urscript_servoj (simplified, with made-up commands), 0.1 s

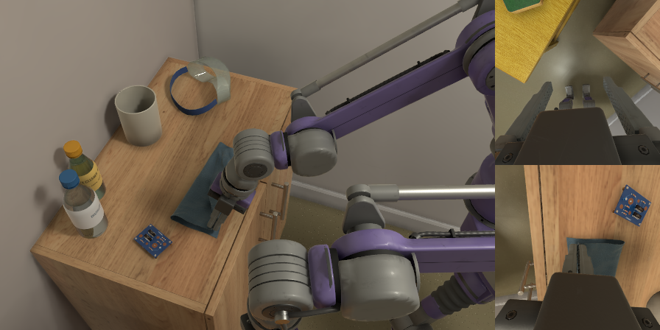R joints 17 27 118 2 63 -63, 545 -356 836, 31 -10 -94, 67 -69 29, 2. L joints -21 37 81 -3 82 21, 565 -46 975, 0 0 -100, 0 -100 0, 80. Torso joints 271. Camera 680 132 1686, -24 -56 -79, -92 38 1
right: servoj([0.2960, 0.4704, 2.0649, 0.0403, 1.0933, -1.0915])
right: rq_move(248)
left: servoj([-0.3653, 0.6541, 1.4193, -0.0540, 1.4304, 0.3690])
left: rq_move(0)
set_torso([0.271])

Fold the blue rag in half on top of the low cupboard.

right: servoj([0.3011, 0.4857, 2.0542, 0.0547, 1.1191, -1.0990])
right: rq_move(254)
left: servoj([-0.3655, 0.6559, 1.4188, -0.0541, 1.4308, 0.3692])
